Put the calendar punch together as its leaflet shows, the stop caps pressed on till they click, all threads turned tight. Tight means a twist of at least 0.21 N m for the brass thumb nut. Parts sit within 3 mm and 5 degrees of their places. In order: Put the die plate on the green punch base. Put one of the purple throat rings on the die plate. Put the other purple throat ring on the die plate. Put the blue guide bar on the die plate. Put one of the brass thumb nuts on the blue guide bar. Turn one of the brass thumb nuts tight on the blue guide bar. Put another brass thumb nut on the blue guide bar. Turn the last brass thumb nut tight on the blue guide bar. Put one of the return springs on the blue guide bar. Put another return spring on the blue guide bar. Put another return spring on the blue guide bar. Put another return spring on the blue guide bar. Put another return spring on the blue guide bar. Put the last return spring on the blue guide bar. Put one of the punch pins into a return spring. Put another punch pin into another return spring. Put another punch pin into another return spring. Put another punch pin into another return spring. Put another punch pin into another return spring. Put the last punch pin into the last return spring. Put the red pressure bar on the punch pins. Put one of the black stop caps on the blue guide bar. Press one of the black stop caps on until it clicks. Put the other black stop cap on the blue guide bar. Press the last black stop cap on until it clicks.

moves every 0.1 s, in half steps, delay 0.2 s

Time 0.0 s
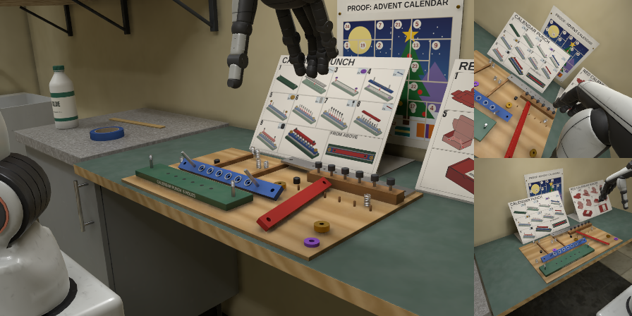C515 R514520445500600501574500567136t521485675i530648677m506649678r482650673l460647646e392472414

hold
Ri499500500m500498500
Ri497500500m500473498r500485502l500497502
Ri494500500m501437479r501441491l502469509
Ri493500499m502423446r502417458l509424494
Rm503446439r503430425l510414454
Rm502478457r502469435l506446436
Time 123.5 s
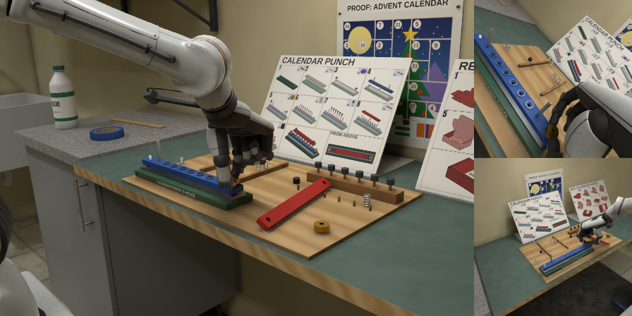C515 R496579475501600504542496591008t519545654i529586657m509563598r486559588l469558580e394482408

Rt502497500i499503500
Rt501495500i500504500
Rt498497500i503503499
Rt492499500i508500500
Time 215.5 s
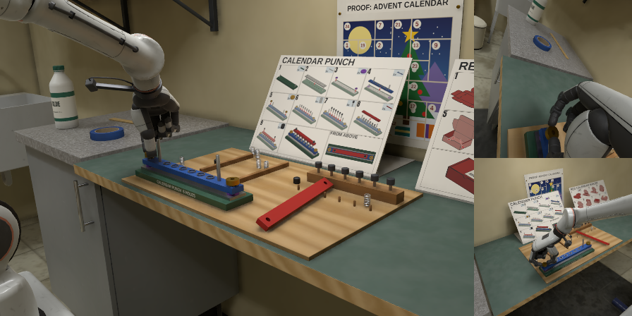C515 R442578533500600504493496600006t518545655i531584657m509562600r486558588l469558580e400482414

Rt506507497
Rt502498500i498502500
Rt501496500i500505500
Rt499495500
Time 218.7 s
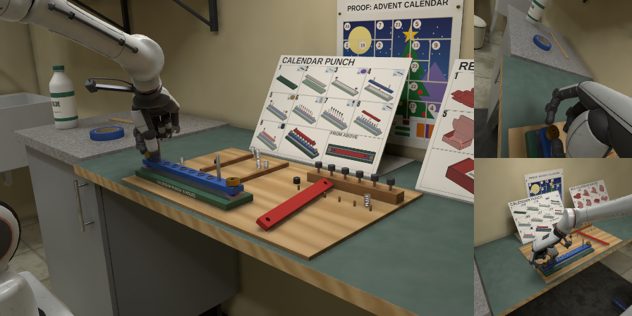C515 R442578533500600504494496600002t512548654i539580655m509562600r486558588l469558580e400482414

Rt506506498
Rt507505497i495496497
Rt508505497i494496497
Rt508505497i493496497
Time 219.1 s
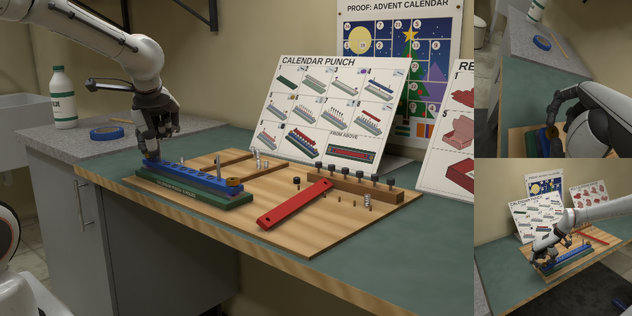C515 R442578533500600504494496600004t514547655i537581657m509562600r486558588l469558580e400482414

Rt508506497i493495497
Rt508506497
Rt507506497i496494497
Rt506507497
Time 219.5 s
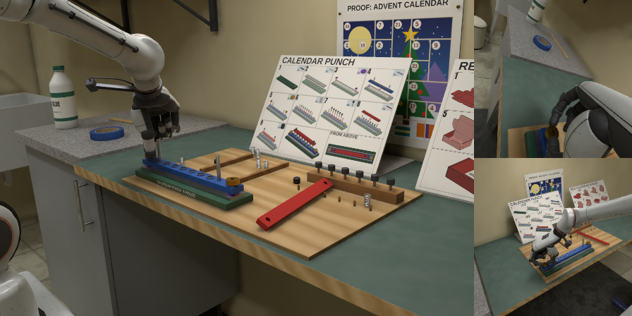C515 R442578533500600504493496600008t521545655i528585657m509562600r486558588l469558580e400482414

Rt502498499i498503499
Rt501495499i500505499
Rt498495500i501505500
Rt493498500i506502500
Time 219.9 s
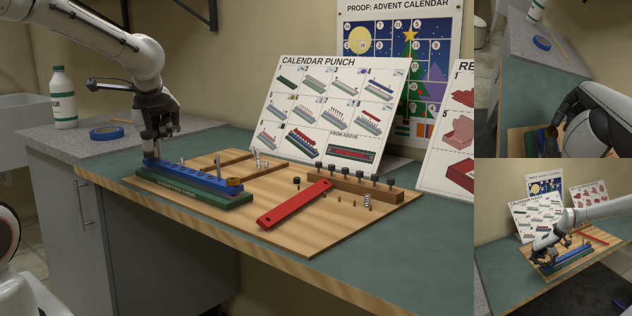C515 R443578533500600504493496600010t524543654i525587656m509562600r486558588l469558580e400482414

Rt488502500i511498500
Rt486506500i513494500
Rt490506500i509494500
Rt497507499i502493499
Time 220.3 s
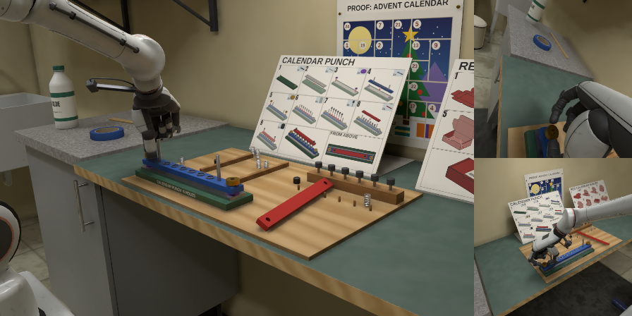C515 R443578533500600504493496600012t512542654i537587656m509562600r486558588l469558580e400482414

Rt502510498i497492498
Rt505511498i495491498
Rt505507498i496494498
Rt505506498i496495498
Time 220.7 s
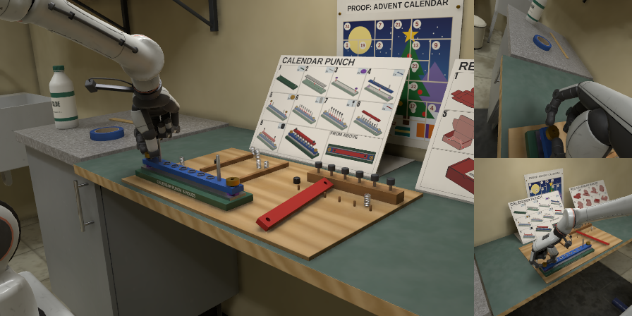C515 R442578533500600504494496600002t511548654i539580655m509562600r486558588l469558580e400482414

Rt506505497i495496497
Rt507505497i494496497
Rt508505497i494496497
Rt509505497i494495497
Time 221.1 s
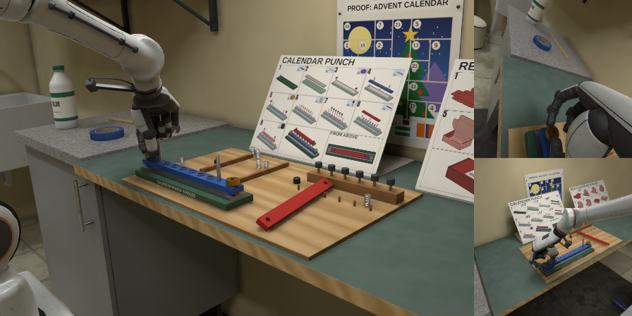C515 R442578533500600504494496600005t514546655i535582657m509562600r486558588l469558580e400482414

Rt508506497i494495497
Rt507506497
Rt506507497i497494497
Rt503499499i498501499
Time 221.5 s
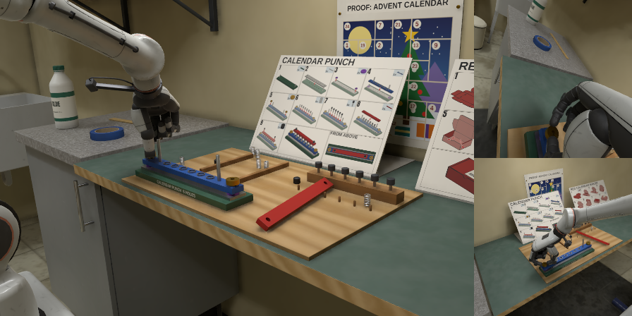C515 R442578533500600504493496600008t521545655i528585657m509562600r486558588l469558580e400482414

Rt502496499i499504499
Rt500495500i500505500
Rt496496500i504503500
Rt490500500i510500500
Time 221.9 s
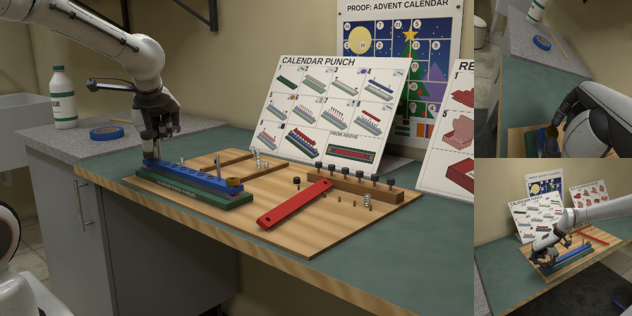C515 R443578533500600504493496600012t524542654i525588656m509562600r486558588l469558580e400482414

Rt486504500i513496500
Rt487506500i511494500
Rt494507500i505493500
Rt501509499i499492499
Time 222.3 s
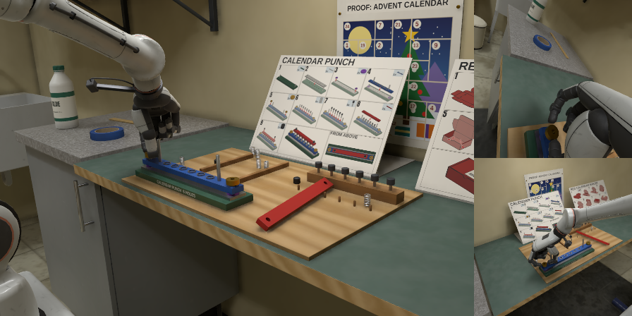C515 R442578533499600504494496600010t511542655i539586656m509562600r486558588l469558580e400482414

Rt504511498i495491498
Rt505508498i495493498
Ri496495498
Rt506506497i496496497
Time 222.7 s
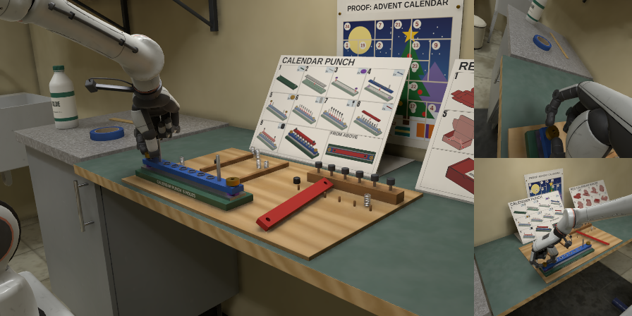C515 R442578533500600504494496600002t512548655i538580657m509562600r486558588l469558580e400482414

Rt507505497i495496497
Rt508505497i494496497
Rt508505497i493496497
Rt509506497i494495497
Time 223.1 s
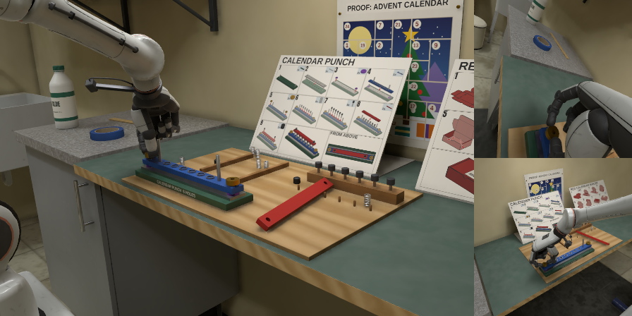C515 R442578533500600504493496600005t515547655i536582657m509562600r486558588l469558580e400482414

Rt508506497i495494496
Rt507507497i496494497
Rt503499499i497500499
Rt502497499i499503499
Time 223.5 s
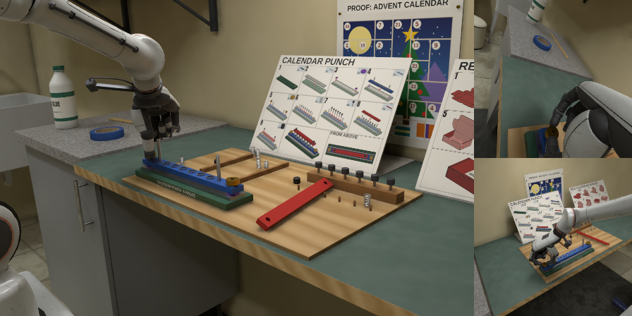C515 R443578533500600504493496600008t523544655i527585657m509562600r486558588l469558580e400482414

Rt501495499i500505499
Rt498496500i502504500
Rt492499500i507501500
Rt487503500i512497500
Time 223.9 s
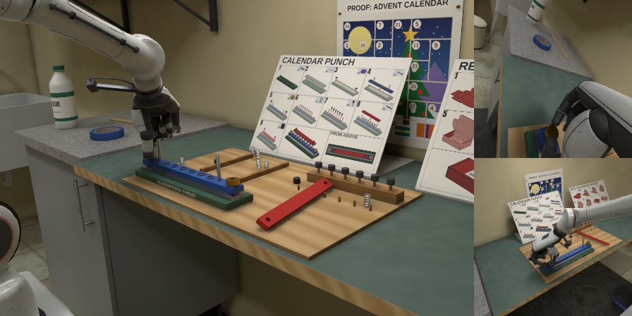C515 R443578533500600504493496600014t525541654i526589656m509562600r486558588l469558580e400482414

Rt486506500i513494500
Rt492506500i508494500
Rt498507499i501493499
Rt503510498i496492498
